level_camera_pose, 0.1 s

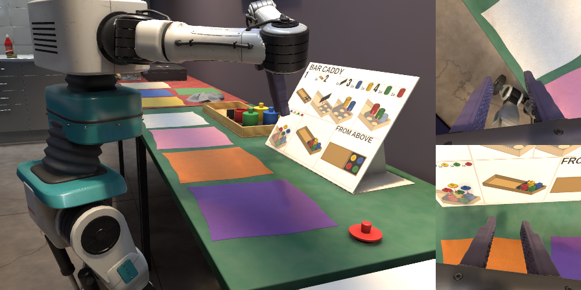R 177 207 1036, 25 97 5, 18 0 -98, 39. L -310 155 1511, 0 100 -1, 99 0 -12, 50. Base. Camera 361, 0 29 96, 100 -1 0
R544552509525597505518500402039 L423539628500600499599500488050 B500500500

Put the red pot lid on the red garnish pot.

R547553497526597502507500400039
